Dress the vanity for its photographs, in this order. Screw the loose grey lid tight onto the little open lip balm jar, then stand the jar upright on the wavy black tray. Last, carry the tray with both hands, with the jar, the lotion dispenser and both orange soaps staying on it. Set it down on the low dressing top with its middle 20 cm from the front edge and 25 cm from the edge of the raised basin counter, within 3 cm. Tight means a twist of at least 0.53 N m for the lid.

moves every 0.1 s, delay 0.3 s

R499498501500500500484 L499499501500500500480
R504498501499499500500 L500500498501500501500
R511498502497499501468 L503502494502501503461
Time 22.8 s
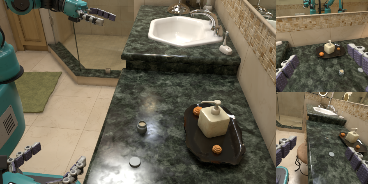C534 R453610350536518592593498464116e398518322 L472571470592525471475482405116e348491448

R525498504494497502500 L508507484506501506500
R540497506490495504473 L513513475509502509466
R554496507487494505500 L517517466512503512500
R562496508485493505487 L519519461514504514500
R564496508484493505500 L520520458515505516500
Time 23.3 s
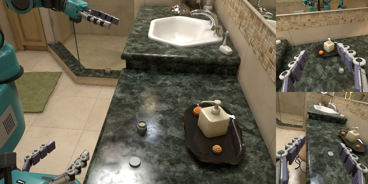C534 R460610350533524591594498467073e400517326 L474574466590532472475486404065e345492449

R563496508485493505500 L519520456515506516500
R554496507487494504500 L518520455515506516500
R541496506490496503500 L517520454514507516500
R524497503 L515520453514507516500
R511498502497499500500 L514520453514508517500
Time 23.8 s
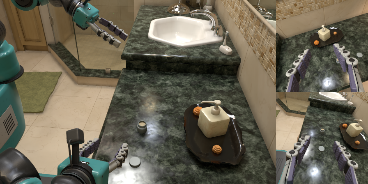C534 R483609353521543588597500477060e405515335 L482582450581554475471498404060e346491454

L513520453513508517500
L512520453513508517500
L511520454512509517500
R499498500500501500500 L509520454511509517500
L508520455510510518500
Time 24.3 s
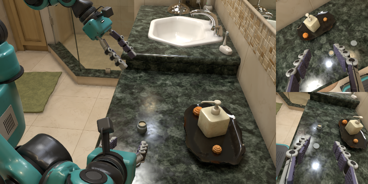C534 R492609354517550585598500481060e409517338 L489591430563575481460510409060e360490458

L507520455510510518500
R499498501 L506520456510511518500
L505520457509511518500
L504520458509511518500
L503520459508511518500
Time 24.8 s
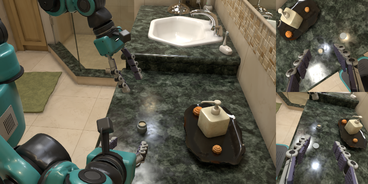C534 R492608354517550585598500480060e408517339 L493600411540591488446513417060e380492451

L502519461507510518500
L502518463506510518500
L501515469505508515500
L501511477504507511500
L499506487502504507500
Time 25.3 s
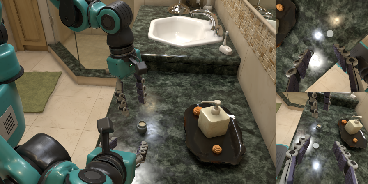C534 R492608354517550585598500480060e408517339 L495609393513599496431507428060e400500439

L499502495
hold
hold
hold
hold
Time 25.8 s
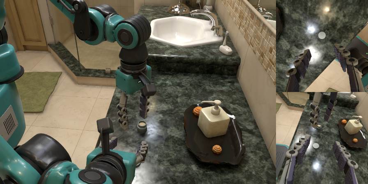C534 R492608354517550585598500480060e408516339 L495614385500600500426500433060e410508431

L499498501
R499497501 L499497502
L499496502
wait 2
R499498502
hold
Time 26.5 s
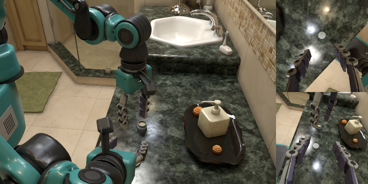C534 R492608354517550585598500480060e408516339 L495613385500600500426500433060e410508432

hold
R499500501 L499500501
R499505501e502509499 L499505501e502508499
R499513501e502517499 L499513501e502516499
R499522501e502525499 L499522501e502524499
R499529501e504530498 L499529501e504529498
R499528501e504530499 L499529501e503529498
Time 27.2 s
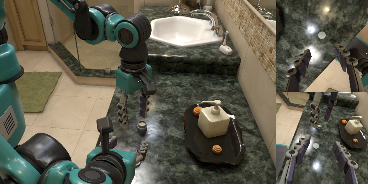C534 R492609354517550585598500480060e408518339 L495614385500600500426500433060e410510431

R499526501e503529499 L499527501e503528499
R499524501e502528500 L499524501e502527499
R499524501e502528500 L499523501e502527499
R499524501e502528500 L499524501e502528499
R499524501e502528500 L499525501e502528499
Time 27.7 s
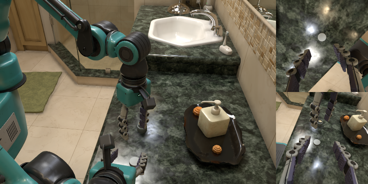C534 R492620354517550585598500480060e409527338 L495625385500600500426500433060e411519431

R499523501e501528500 L499524501e502528499
R499524501e502529500 L499524501e502528499
R499524501e502529500 L499524501e502529499
R499522501e500528501 L500522501e500528500
R499515501e499522501 L500515501e500523500
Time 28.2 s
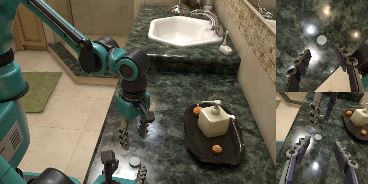C534 R491632354517550585598500480060e409540338 L495637385500600500426500433060e411532431

hold
hold
hold
hold
hold
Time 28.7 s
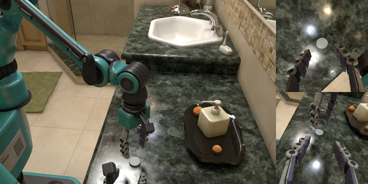C534 R491639354517550585598500480060e408547339 L495644385500600500426500433060e410539432

hold
L499503501
L499509500500500500495
L499519500
L500526499500500500492
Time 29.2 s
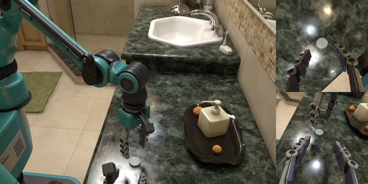C534 R491639354517550585598500480060e408547339 L495644385500600500426500433060e410539431

L500528500
L500525500
L499518501
L499511501
L499505501
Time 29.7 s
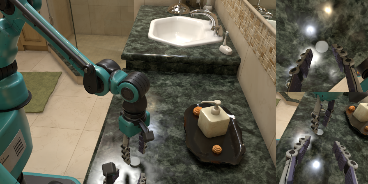C534 R491639354517550585598500480060e408547339 L495652385500600500426500433051e413542430

hold
hold
L500499501500500500460
L500498501500500500460
L499498501500500500460
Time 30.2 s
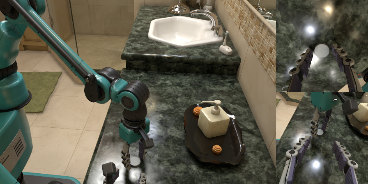C534 R491639354517550585598500480060e408547339 L495658385500600500426500433052e415544429

L499498501500500499460
L499499500500500499490
L499499500500500500490
L499499500500500500490
hold
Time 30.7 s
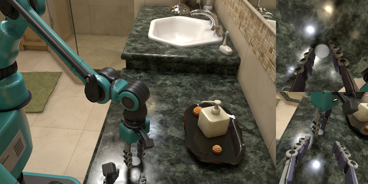C534 R491639354517550585598500480060e408547339 L495658385500600500426500433037e415544429

hold
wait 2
L500494501
L500488502
L500478505
R500498502 L500470510499498500500
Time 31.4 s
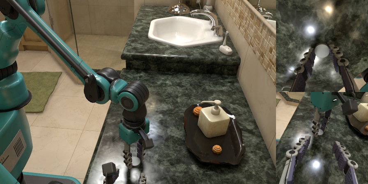C534 R491639354517550585598500480060e408547339 L495658385500600501426501433037e415544428

R501499508501499500500 L502466521499495500500
R503500516502498500500 L504467532499492500500
R506503532504496500500 L506470544500490500500
R509505546506495499500 L508473552500488500500
R511507557508493499500 L508475557500487500500
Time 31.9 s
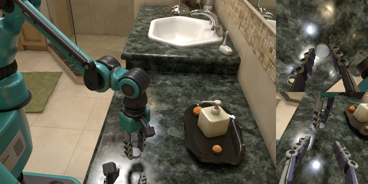C534 R492640356517549586598500481060e409548339 L496647390500600500429500430037e411539433

R512507563509493499500 L509476558500487500500
R512508565510493499500 L508477555500487500500
R512508566510493499500 L507479551501488500500
R511510564509493499500 L505483540501491499500
R510513561508494499500 L503488528501494499500
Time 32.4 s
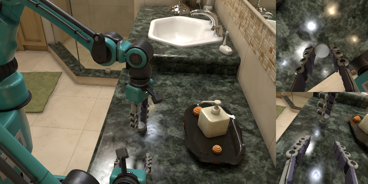C534 R496642375510541591599501489060e416552344 L499638410500600499441499419036e407535441

R507518554506496499500 L502493515
R504521546 L500496507500498500500
R502519534
R500514522
R500508512
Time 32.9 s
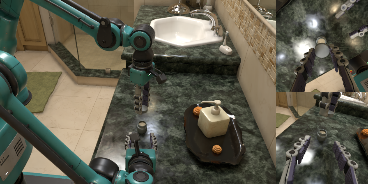C534 R501649402502529596600500498060e427564355 L502632424501600500450500413036e405532447

R499503505
hold
hold
hold
hold
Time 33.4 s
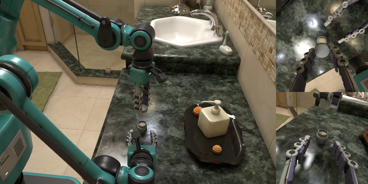C534 R501654408502529596600500498060e429567358 L502632424500600500450500413036e405532447

hold
hold
R499498499 L500499499
hold
hold
L499498500
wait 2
R500500504 L499499500
R500502508 L499500500
R500505516 L499502501
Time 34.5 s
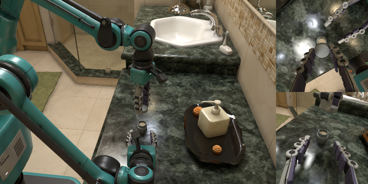C534 R501654408502529596600500498060e429567357 L502632424500600500450500413036e405532447

R500508521500500500495 L499504501
R500509524 L499506501
R500509524500500500492 L499506501
R500507521 L499506501
R499505518 L498505501
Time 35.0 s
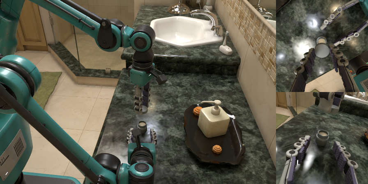C534 R501656414502529596600500498055e431569361 L502634424500600500450500413036e405533447

R499503513 L498504501
R499502508 L499502501
R500500504
hold
L499499500
